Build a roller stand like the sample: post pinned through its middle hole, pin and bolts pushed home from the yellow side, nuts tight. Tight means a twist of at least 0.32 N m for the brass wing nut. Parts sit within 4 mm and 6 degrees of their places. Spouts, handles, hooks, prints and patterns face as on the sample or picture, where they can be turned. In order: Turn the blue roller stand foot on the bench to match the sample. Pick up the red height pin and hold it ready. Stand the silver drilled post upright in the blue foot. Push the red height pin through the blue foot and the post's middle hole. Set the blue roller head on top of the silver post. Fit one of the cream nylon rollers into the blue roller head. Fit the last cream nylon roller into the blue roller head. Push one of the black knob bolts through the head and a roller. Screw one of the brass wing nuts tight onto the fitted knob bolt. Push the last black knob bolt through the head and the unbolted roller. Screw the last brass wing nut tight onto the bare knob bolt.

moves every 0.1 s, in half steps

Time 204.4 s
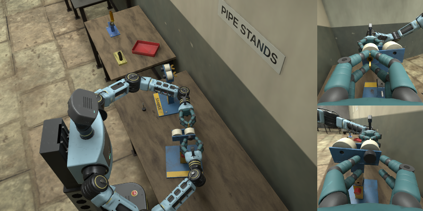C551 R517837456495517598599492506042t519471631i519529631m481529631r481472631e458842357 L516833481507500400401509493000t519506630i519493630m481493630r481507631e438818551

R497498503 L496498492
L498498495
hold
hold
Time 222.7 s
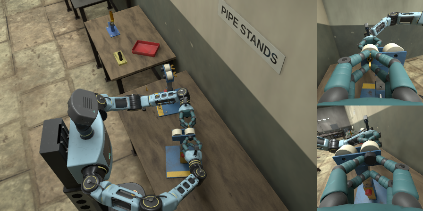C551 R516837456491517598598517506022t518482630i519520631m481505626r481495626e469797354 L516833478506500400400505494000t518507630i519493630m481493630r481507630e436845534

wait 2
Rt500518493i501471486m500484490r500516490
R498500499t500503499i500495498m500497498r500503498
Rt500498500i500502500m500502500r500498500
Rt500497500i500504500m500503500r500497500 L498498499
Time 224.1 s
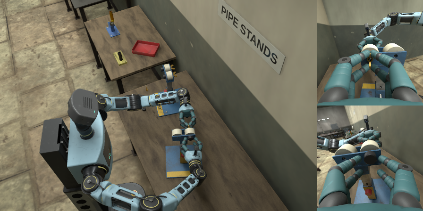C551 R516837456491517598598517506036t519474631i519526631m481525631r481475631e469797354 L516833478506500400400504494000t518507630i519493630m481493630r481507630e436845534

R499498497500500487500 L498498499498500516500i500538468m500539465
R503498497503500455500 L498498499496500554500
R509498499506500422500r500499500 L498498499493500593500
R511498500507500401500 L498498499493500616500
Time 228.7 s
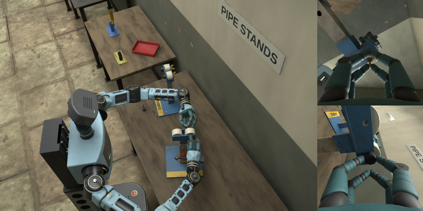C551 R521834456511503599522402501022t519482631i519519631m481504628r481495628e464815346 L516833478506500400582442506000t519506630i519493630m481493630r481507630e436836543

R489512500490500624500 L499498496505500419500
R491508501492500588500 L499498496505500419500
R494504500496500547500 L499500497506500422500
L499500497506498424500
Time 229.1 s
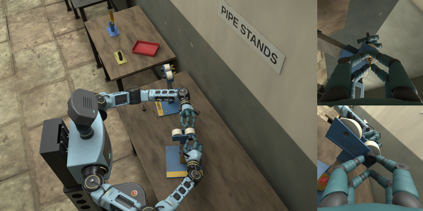C551 R520836456507512599571430504022t518482631i519519631m481504628r481495628e466807347 L516833478506499400546411503000t519506630i519493630m481494630r481507630e437838541

L499498497506498428500
L499498497504498436500
L499498497505500444500
L499500497502500463500
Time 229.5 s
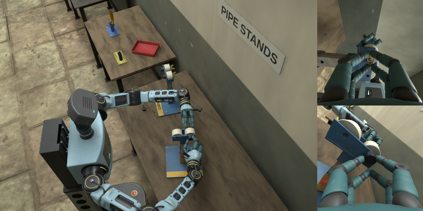C551 R520836456507512599572431503022t518482631i519519631m481504628r481495628e466807347 L516833478506499400508400501000t519506630i519493630m481494630r481507630e436840540

hold
hold
hold
hold
L499498497502498482500
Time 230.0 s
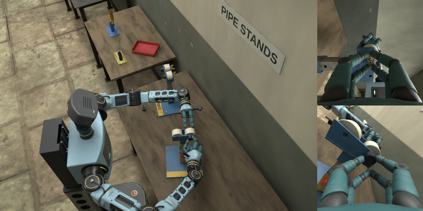C551 R520836456507512599572431503022t518482631i519519631m481504628r481495628e466807347 L516833478506499400500400501000t519506630i519493630m481494630r481507631e436840539

L499498497502498465500
L499498497505500451500
L499498497504500446500t500478487m500538467
L501498498504500446500
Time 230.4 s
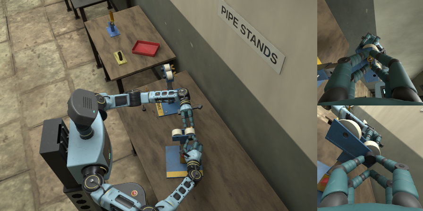C551 R520836456507512599572431503022t518482631i519519631m481504628r481495628e466807347 L516833478506500400477403499000t519506630i519493630m481494630r481508631e436841539

L499498497504498446500
L499498497505498444500
L499498497503498444500
L499498497503500444500t499479488m500536468r500458462
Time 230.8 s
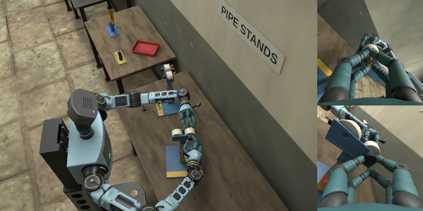C551 R520836456507512599572431503022t518482631i519519631m481504628r481495628e466807347 L516833478507500400449414497000t519505630i519492630m481496629r481509631e436842538

L501498498505500444500
L501498498505500444500
L501498498503498444500i500540467m500534470
Rt501531484i499454468 L501498498503498442500
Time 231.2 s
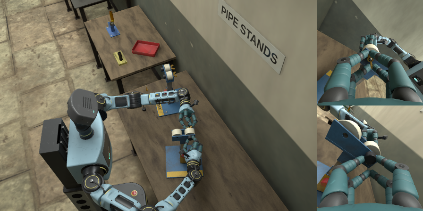C551 R520836456507512599572430503022t518482631i519519631m481504628r481495628e466807347 L516833478506500400426433496000t519504630i519491631m481497629r481510631e437843536

L501498498503498442500
L501498498503500442500
L501500498505500444500t500482489i500542466m500533471r500455461
L501500498504500459500
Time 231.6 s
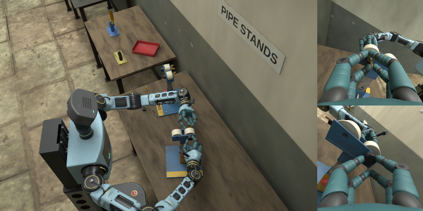C551 R519835456507512599572430503022t519482631i519519631m481504628r481495628e466807348 L516832478506499400409459495000t519503629i519490631m481498629r481512631e437844535

L501500498503498473500
L501500498501498485500t500482490m500531473
hold
hold
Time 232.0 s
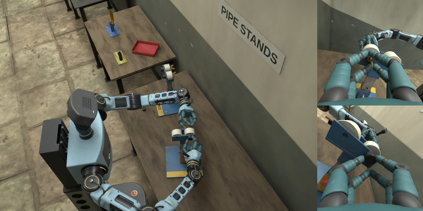C551 R519835456507512599571430503022t519482631i519519631m481504628r481495628e466807348 L516832478506500400406466494000t519503630i519489631m481499628r481512631e437844535

hold
R500502500t500517493i500473488m500482489r500517489 L501500498499500508500
R501502498t500501500i500501500m500500501r500500501 L500500500499500521500
Rt500498500i500502500m500502500r500498500 L500500500499500521500
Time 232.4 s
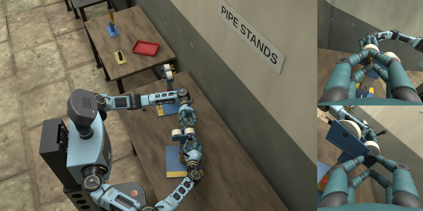C551 R520836456507512599572430504023t518481631i519520631m481505628r481493628e466807348 L516833478506499400408460495000t519504630i519490631m481498629r481511631e437844535

Rt500496500i500504500m500504500r500496500
Rt500490500i500509500m500516501r500486501 Lt499481488i500542464
Rt500490500i500509500m500518502r500484502
Rt500496500i500504500m500516502r500486502
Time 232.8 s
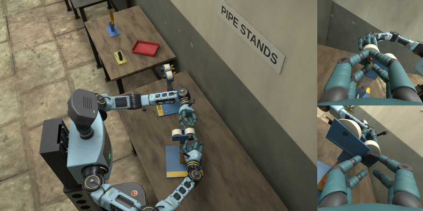C551 R520836456506512599572431504040t518472631i519528631m481517630r481482629e466806348 L516833478506499400411455495000t519505630i519491631m481497629r481510631e437844535

Ri500499500r500491502
Rt500502500m500505501
Rr500497501
R499500502r500498500
Rm500501500
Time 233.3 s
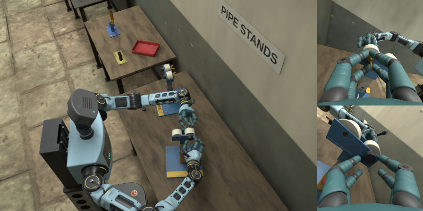C551 R520836456506512599572431504039t518472631i519527631m481526631r481474631e466806348 L516833478506499400411455495000t519505630i519491631m481497629r481510631e437844535

Rm500501500
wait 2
Lt500490495i500525486m500518489r500473485
Lt500499500i500499500m500501500r500501500
Lt500502500i500498500m500498500r500502500
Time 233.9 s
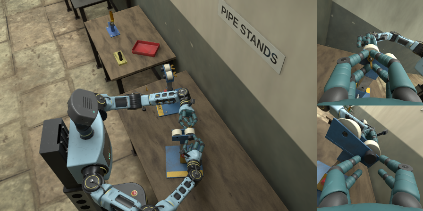C551 R520836456506512599572431504039t518472631i519527631m481527631r481473631e466807348 L516833478506500400411455495000t519505630i519490631m481496630r481511631e437844535

Lt500504500i500497500m500496500r500504500
Lt500508500i500495500m500493500r500505500
Lt500508500i500495499m500492500r500506499
Li500497500m500493501r500502500
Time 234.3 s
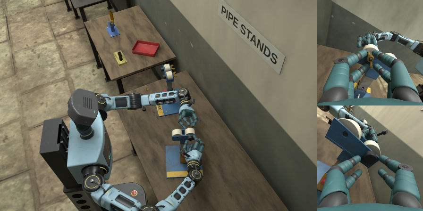C551 R520836456506512599572431504039t518472631i519527631m481527631r481473631e466806348 L516833478506500400410456494012t519513631i519485631m481489630r481517631e437844535

Li500501500r500498500
Li500501500
hold
hold
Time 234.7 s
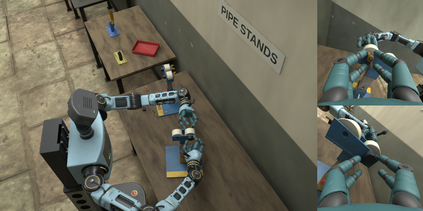C551 R520836456506512599572431504039t518472631i519527631m481527631r481473631e466806348 L516833478506500400410456494014t519515631i519485631m481486631r481515631e437844535

R496498499 L496498511t500504500i500496500m500495500r500504500
R497498497 L495494528502500501500
R498498495 L487480549506496502500
R498498495 L473462565509494503500e476478551
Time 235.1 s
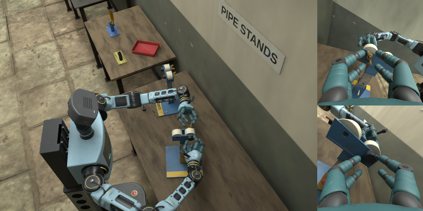C551 R520836455506512599572431504039t518472631i519527631m481527631r481473631e466806347 L516831483508501400411455493022t519519631i519481631m481481631r481519631e436843537

R498498495 L448448575518488509500
R498498495 L425440582524484510500
R498498493 L402450586530480512500
R496500492 L386466589533478514500
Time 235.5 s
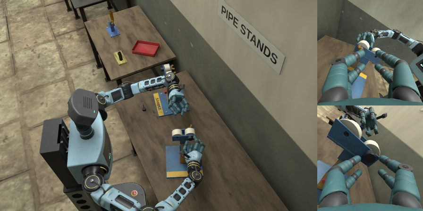C551 R520836455506512599572431504039t518472631i519527631m481527631r481473631e466806347 L503823498518516403415452477022t519519631i519481631m481481631r481519631e423838552

R498500493 L377486590535476516500
R498500493 L377500590536476517500
R498498493 L385508580535478516500e358430548
R498498493 L393514569535480514500e388482512
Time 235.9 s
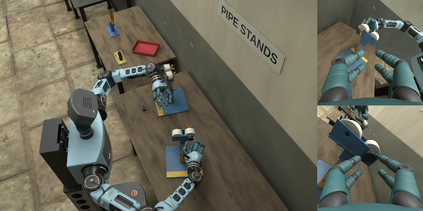C551 R520836454506512599572431504039t518472631i519527631m481527631r481473631e465806346 L484823514529538412425452454022t519519631i519481631m481481631r481519631e397825566

R501500492 L398522568535478514500e409538483
R501500492 L394530579537472515500
R498500493 L392540591539468516500
R496498492 L390548597539466516500
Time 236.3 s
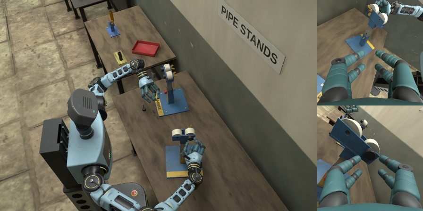C551 R520836453506512599572431504039t518472631i519527631m481527631r481473631e465806346 L467828527539557428438459433022t519519631i519481631m481481631r481519631e381834561

R496498492 L392558596539464516500
R498498493 L397566595539464516500e419542442
R500500494 L406574594537464515500e408520442
R500500494 L413582592538464513500e409510440
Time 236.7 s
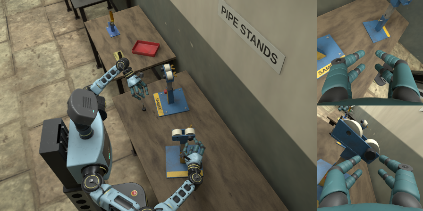C551 R520836452506512599572431504039t518472631i519527631m481527631r481473631e465806345 L450840544547574451457471414022t519519631i519481631m481481631r481519631e367843551

R498500493 L423592592536466513500e417512435
R499498491 L432602591535466510500
R499498491 L448610588533468509500
R499498491 L463620582531470509500e463524436
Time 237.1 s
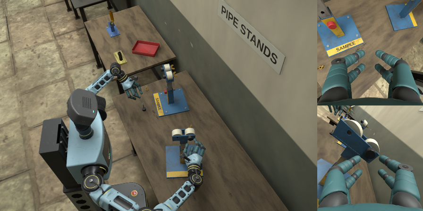C551 R520836451506512599572431504039t518472631i519527631m481527631r481473631e464806345 L440857560551583476475487404022t519519631i519481631m481481631r481519631e354845540

L481622572527472507500e481526447
R498500493 L498618559523478506500e493526459
R498500493 L510600539518484504500
R498500493 L514574520
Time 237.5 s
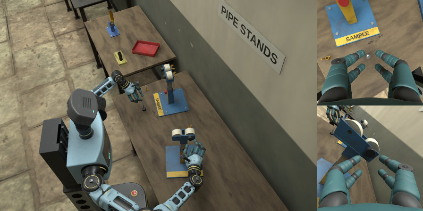C551 R520836450507513599572431504039t518472631i519527631m481527631r481473631e464806344 L441876570550586492487498401022t519519631i519481631m481481631r481519631e352849533

L513546507
L506524500
R499498497
hold
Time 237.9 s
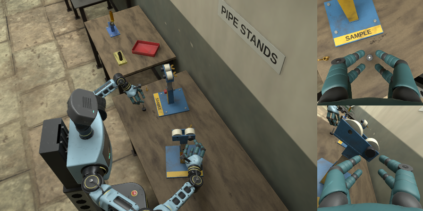C551 R520836449506513599572431504039t518472631i519527631m481527631r481473631e464806344 L442881570550587494488500401022t519519631i519481631m481481631r481519631e353850532

hold
hold
L503506499
L507516498
L515530499
